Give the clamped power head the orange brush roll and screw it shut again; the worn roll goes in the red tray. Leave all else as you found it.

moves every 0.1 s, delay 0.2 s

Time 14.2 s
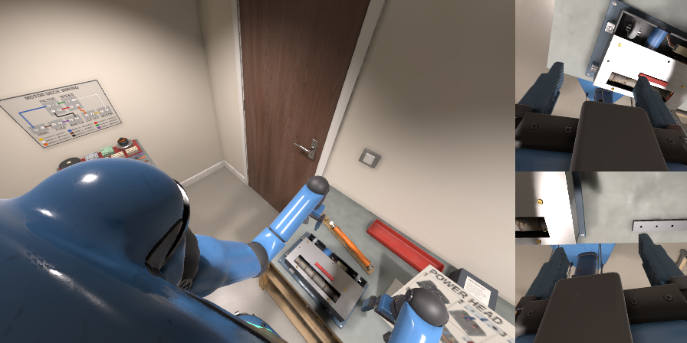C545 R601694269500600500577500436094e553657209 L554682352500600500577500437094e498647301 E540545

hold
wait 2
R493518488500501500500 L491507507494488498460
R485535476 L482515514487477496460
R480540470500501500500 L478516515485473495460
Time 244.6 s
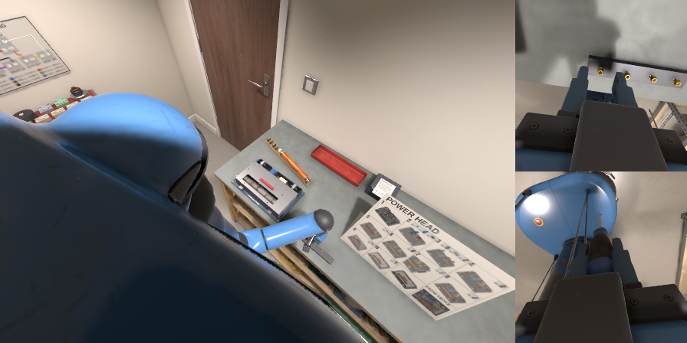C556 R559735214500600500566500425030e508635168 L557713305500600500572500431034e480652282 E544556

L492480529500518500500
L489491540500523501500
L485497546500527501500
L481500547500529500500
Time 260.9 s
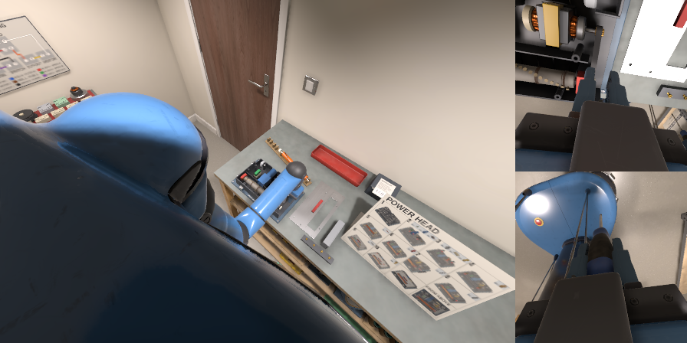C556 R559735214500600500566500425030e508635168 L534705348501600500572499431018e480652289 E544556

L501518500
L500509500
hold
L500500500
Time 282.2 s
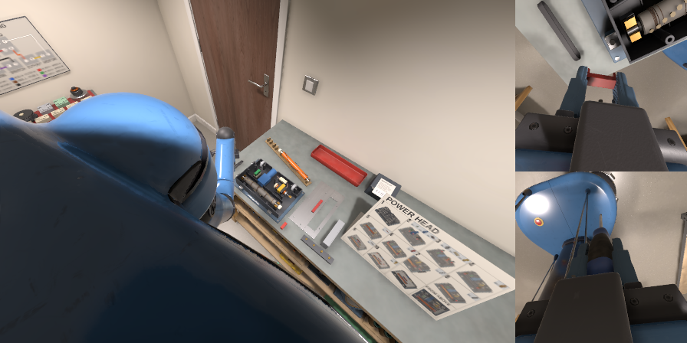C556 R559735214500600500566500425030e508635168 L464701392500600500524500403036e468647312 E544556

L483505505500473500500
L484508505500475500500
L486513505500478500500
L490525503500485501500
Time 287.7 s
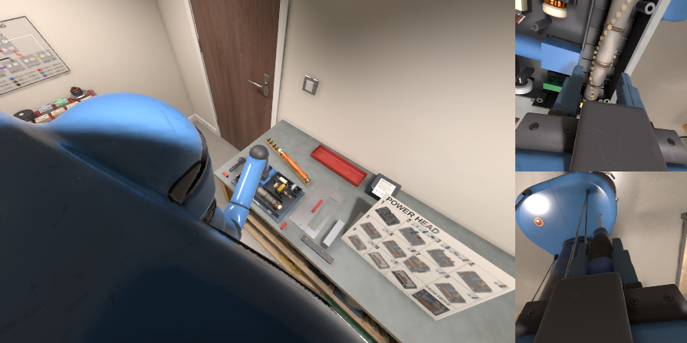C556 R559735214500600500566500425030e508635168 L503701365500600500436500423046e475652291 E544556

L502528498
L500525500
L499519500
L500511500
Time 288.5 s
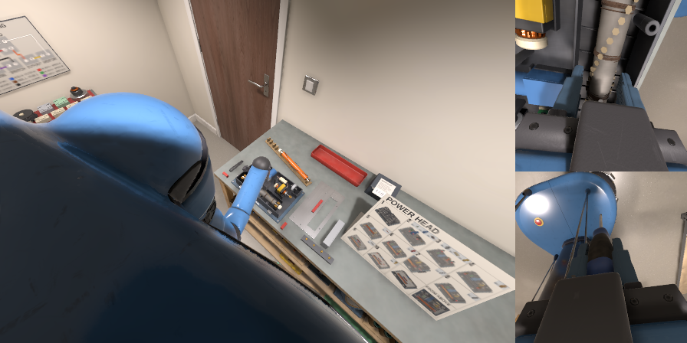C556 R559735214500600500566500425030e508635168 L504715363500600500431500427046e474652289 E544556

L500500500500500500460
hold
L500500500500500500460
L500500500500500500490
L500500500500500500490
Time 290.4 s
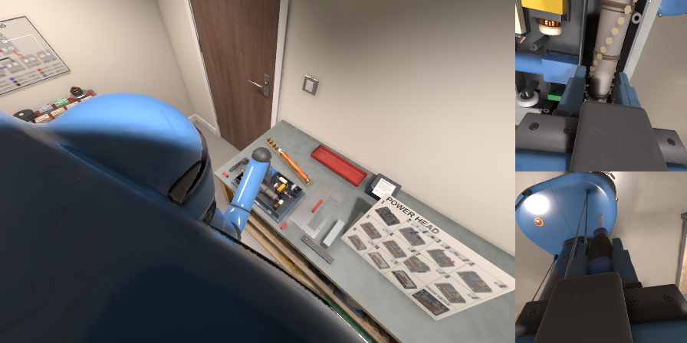C556 R559735214500600500566500425030e508635168 L504699363500600500431500427040e474652290 E544556

hold
E500497
E497481
E491455
E486431
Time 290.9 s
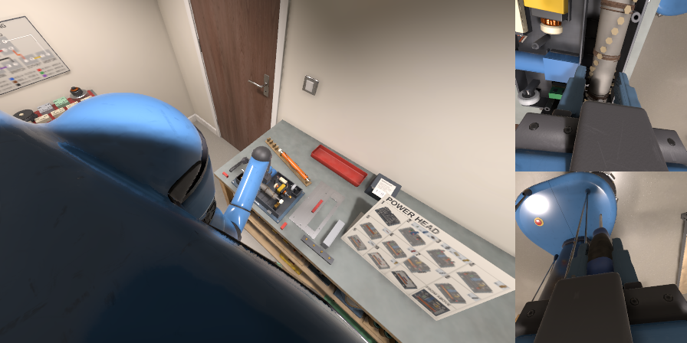C556 R559735213500600500566500425030e508636167 L504699363500600500431500427040e474652289 E544556

E485426
E489444
hold
hold
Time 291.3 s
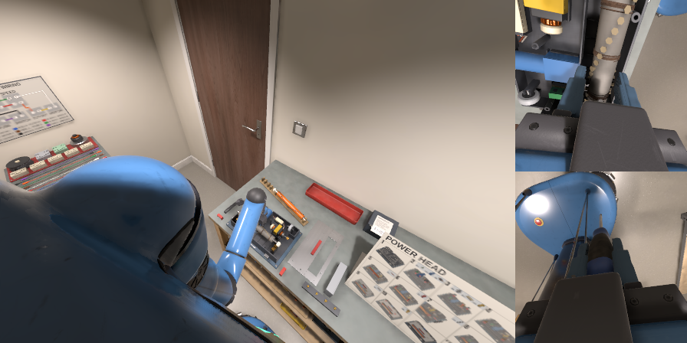C540 R560741213500600500570500428030e511641164 L497705359500600500435500424040e471658284 E541540

hold
hold
hold
hold
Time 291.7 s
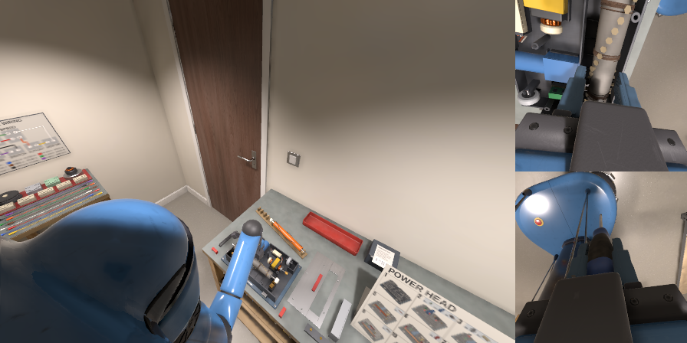C536 R560742213500600500571500429030e512642164 L495706358500600500436500423040e471659283 E540536

L501493521503497499500
L502487542505494497500
L501484551505494496500
L498483550506494497500
L496481548506493497500
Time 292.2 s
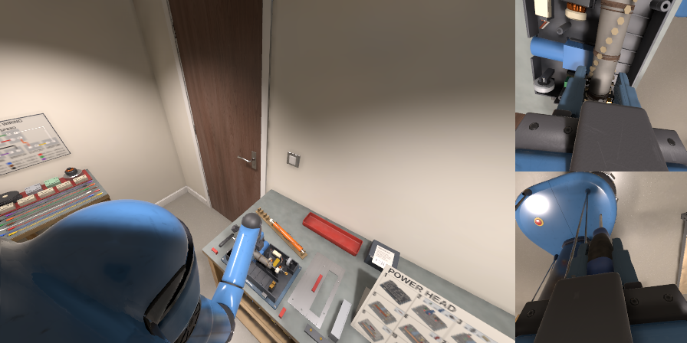C536 R560742214500600500571500429030e512642164 L496702373504600505442507419040e473657294 E540536

L495479547506493497500
L493477545506494497500
L492475544506494497500
L490474544506494497500
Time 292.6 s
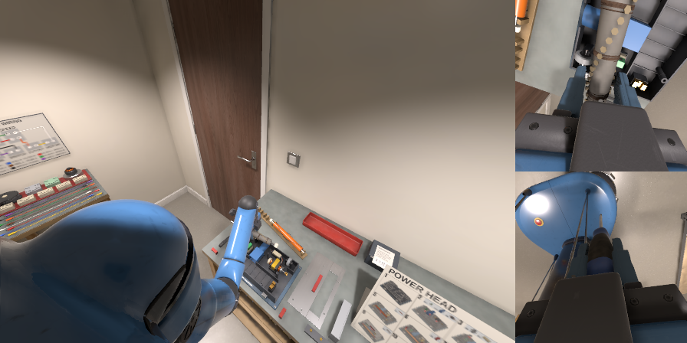C536 R560742213500600500571500429030e512642164 L493693394507599514450516415040e474652309 E540536

L489474543506494497500
L488473542506494497500
L486471540506494497500
L485469538506494498500
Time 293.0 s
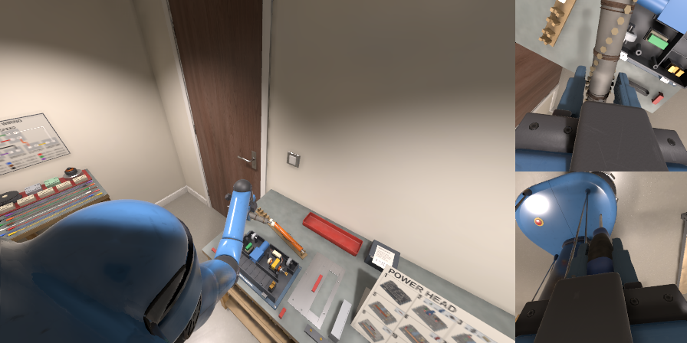C536 R560742213500600500571500429030e512642164 L489682413510597523460526412040e473645322 E540536

L483468537506494498500
L482467536506494498500
L483469532506495498500
L490480519504497498500
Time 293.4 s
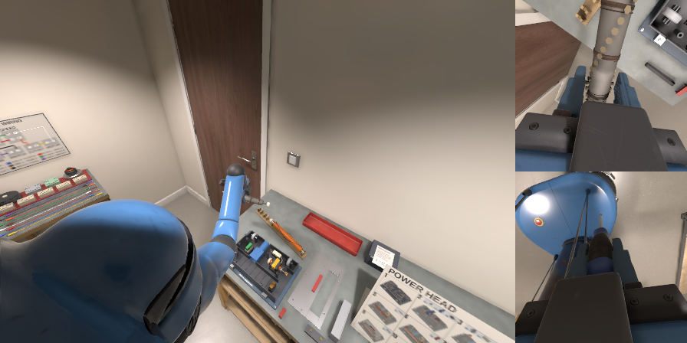C536 R560742213500600500571500429030e512642164 L481669430511594532469534411040e470635334 E540536

L496492506
hold
hold
hold
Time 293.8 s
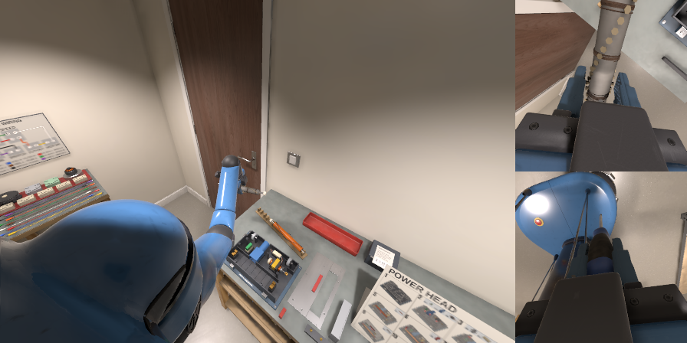C536 R560742213500600500571500429030e512642164 L479664435512593536472538412040e469632337 E540536

hold
B500500496
B501499485
B502497470
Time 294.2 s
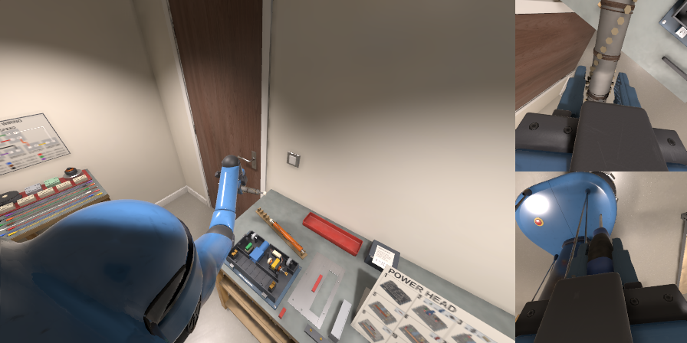C536 R560742213500600500571500429030e512642164 L479664435512593536472538412040e469632337 E540536

B504496455
B505495443
B505494435
B505493432
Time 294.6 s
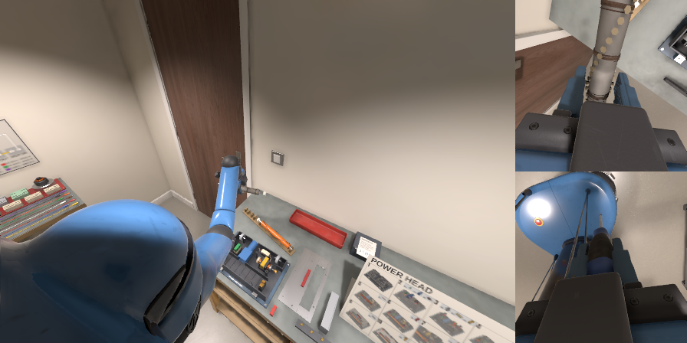C536 R560742213500600500571500429030e513642164 L479664435512593536472538412040e470632337 E540536

B505493432
B504494437
B503495446
B503496458
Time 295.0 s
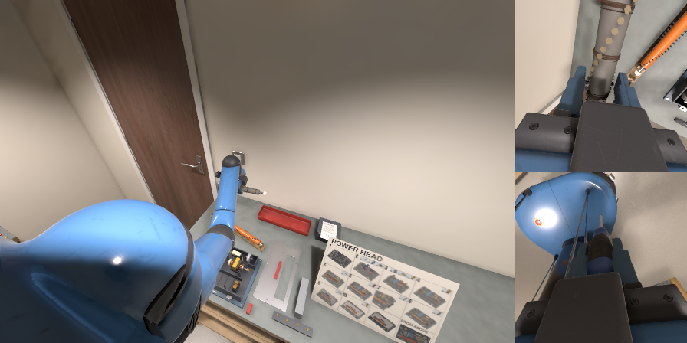C536 R559742213500600500571500429030e512642164 L479664435511593536472538412040e469632337 E540536

B502498473
B501499489
hold
hold
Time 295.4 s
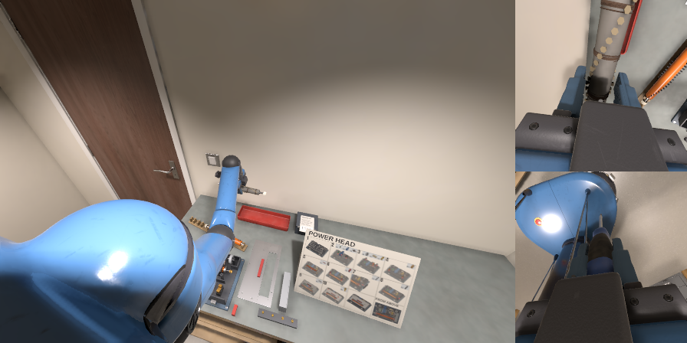C536 R559742213500600500571500429030e511642164 L478664435511593536472538412040e468632337 E540536

hold
hold
hold
hold
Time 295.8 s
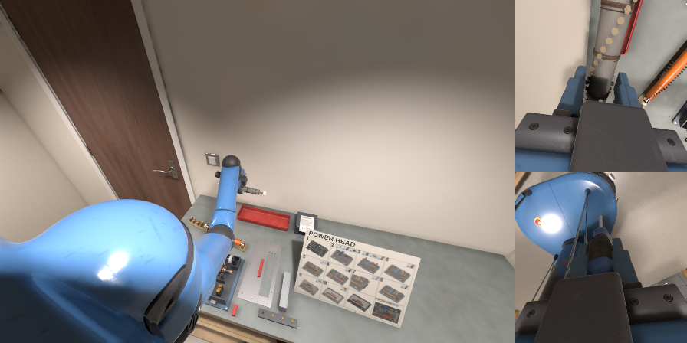C536 R560742213500600500571500429030e512642164 L479664435512593536472538412040e469632337 E540536

hold
hold
hold
R500503500e500503500 L500502499e500503500
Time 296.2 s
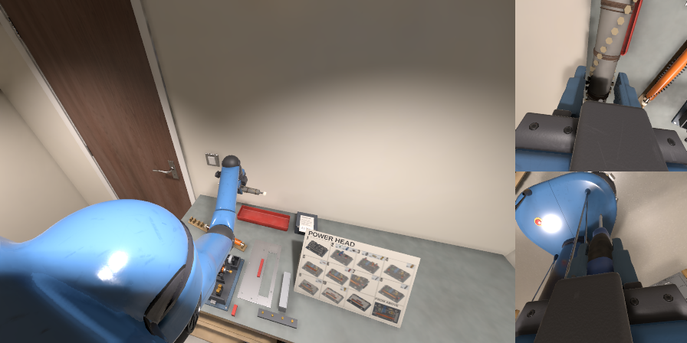C536 R560742213500600500571500429030e512642164 L479664435512593536472538412040e469632337 E540536

R500508500e500508500 L500507499e500508500
R500513500e500514500 L500513500e500514500
R500519500e500519500 L500518500e500519500
R500523500e500522501 L500523500e500522499
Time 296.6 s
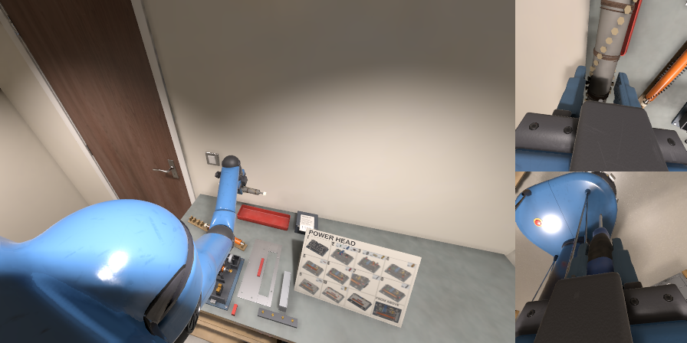C536 R560743214500600500571500429030e512643164 L479664435512593536472538412040e469632337 E540536

R500526499e501522502 L500526500e500522499
R500523499e501521501 L500523499e500521499
R500519500e500520500 L500519499e500520500
R500517500e499519499 L500516499e500520501
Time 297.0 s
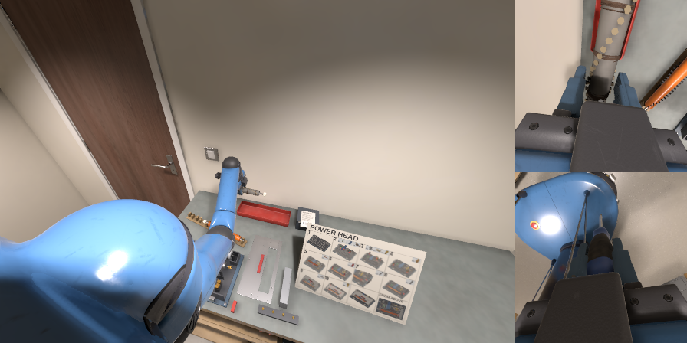C536 R560744213500600500571500429030e513643164 L479666435512593536472538412040e469633337 E540536

R500519499e499520499 L500517500e500520501
R500520499e500521499 L500519500e500521500
R500520500e500521500 L500520500e500521500
R500520500e500520500 L500520499e500521500
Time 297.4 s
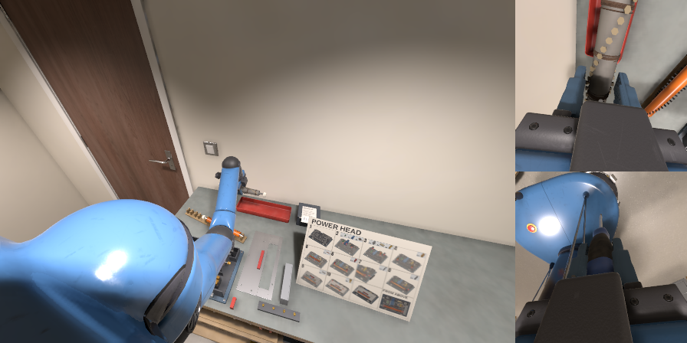C536 R560744213500600500571500429030e512643164 L479665435512593536472538412040e469633337 E540536

R500520500e500520500 L500519499e500520500
R500519500e500520500 L500519499e500520500
R500520500e500520500 L500519500e500520500
R500520500e500520500 L500519500e500520500
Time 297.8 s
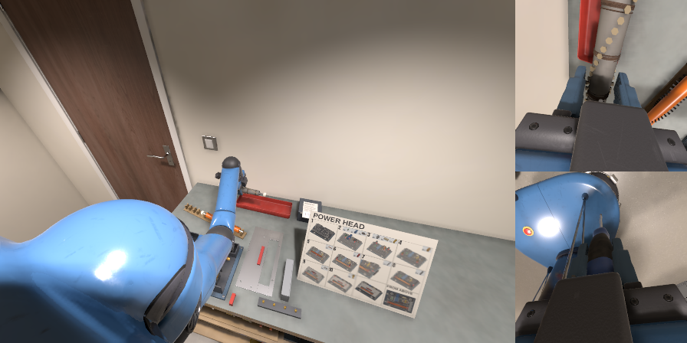C536 R560744213500600500571500429030e513643164 L479665435512593536472538412040e469633337 E540536

R500519500e500520499 L500519500e500520500
R500519500e500520499 L500519500e500520500
R500518499e499519499 L500517499e500520500
R500513499e498518498 L500512499e500518501
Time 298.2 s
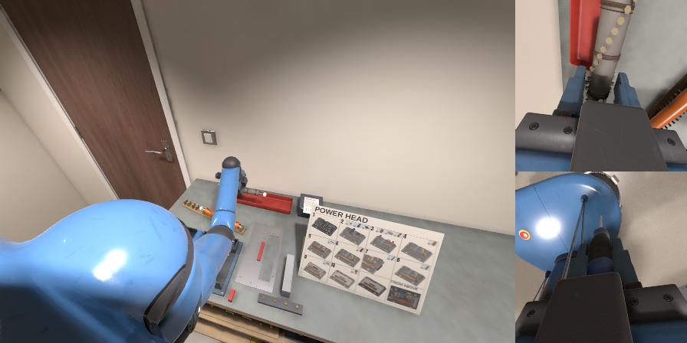C536 R560744213500600500571500429030e513643164 L479665435512593536472538412040e469633337 E540536

R500507500e498511498 L500506500e500511501
L500501500
R500500500
hold
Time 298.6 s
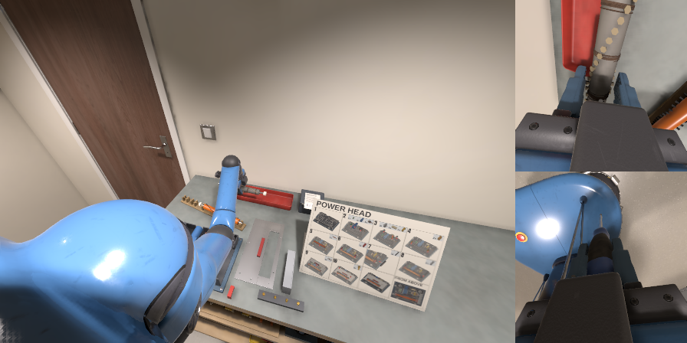C536 R560742213500600500571500429030e512642164 L479663435512593536472538412040e469632337 E540536

hold
L519504507
L539507514500499500500
L548507515
L547507512500499500500
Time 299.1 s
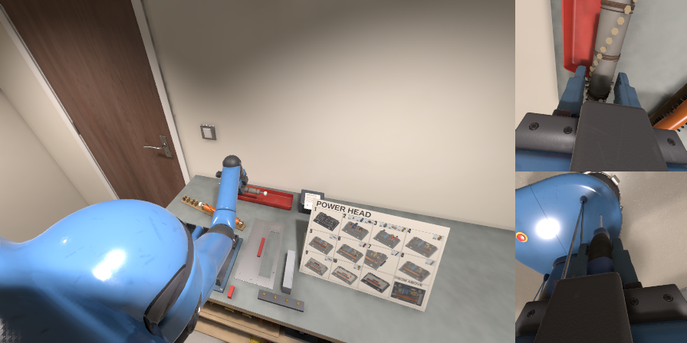C536 R560742213500600500571500429030e513643164 L485665437512593536472538412040e474630340 E540536

L544508508
L538510505
L526515503
L514520501
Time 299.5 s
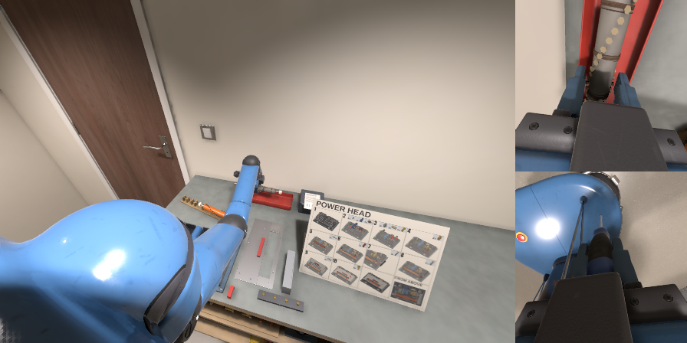C536 R560742213500600500571500429030e512642164 L504669442511593535473537411040e482623343 E540536

L506523500
L501524500
L500520500
L499514499
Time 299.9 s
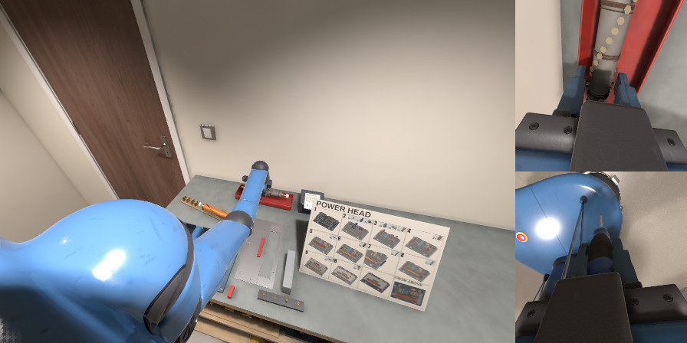C536 R560742213500600500571500429030e512643164 L510679443511593536473537411040e484622344 E540536

L500507499
hold
hold
hold
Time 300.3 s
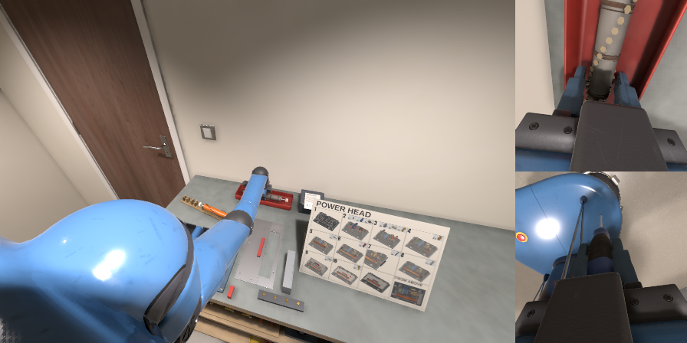C536 R560742213500600500571500429030e512643164 L510684443511593536473538411040e484622344 E540536

L500500500500500501510
L500500500500500501509
L500500500500500500500
hold
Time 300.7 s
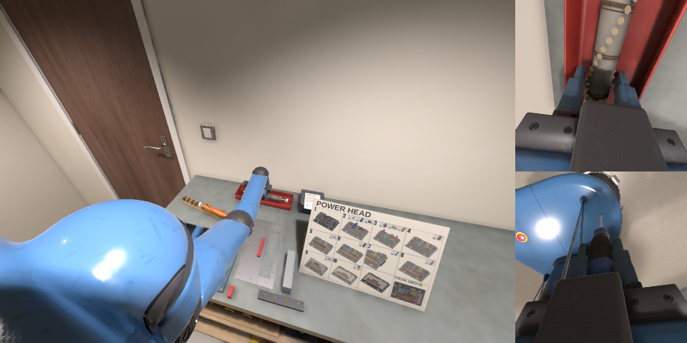C536 R560742213500600500571500429030e512643164 L510684443511593536473537411040e484621344 E540536

hold
hold
L499498499
L499490497
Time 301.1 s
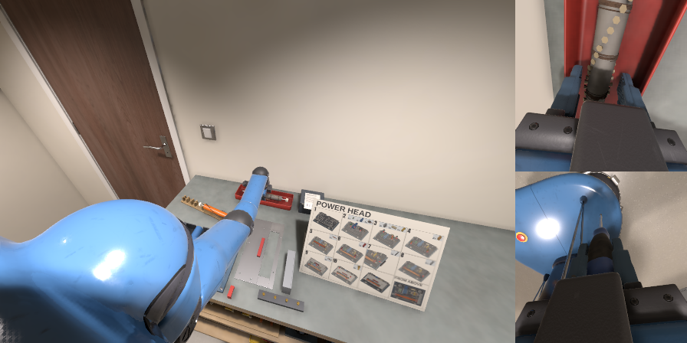C536 R560742213500600500571500429030e512643164 L510684443511593536473537411049e484621344 E540536

L498480495
L498470494500499500500
L499466494499497499505
L504473494498491496500
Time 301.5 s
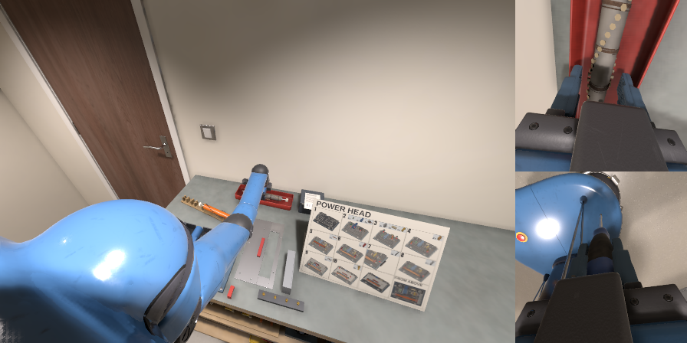C536 R560742213500600500571500429030e512643164 L509676441511593536474538411049e484625342 E540536

L508481494497483492500
L510488492495477490500
L511491491494474488500
L512492490494474488500
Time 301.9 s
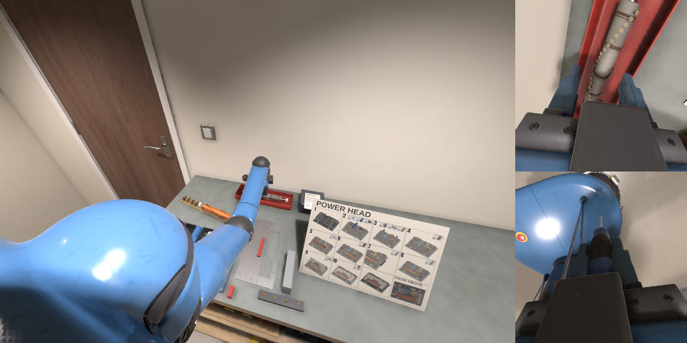C536 R560742213500600500571500429030e512643164 L512667438512593535499535406054e485625341 E540536

L512493490493473488500
L511493490493472488500
L511492490493472489500
L511493489493473489500
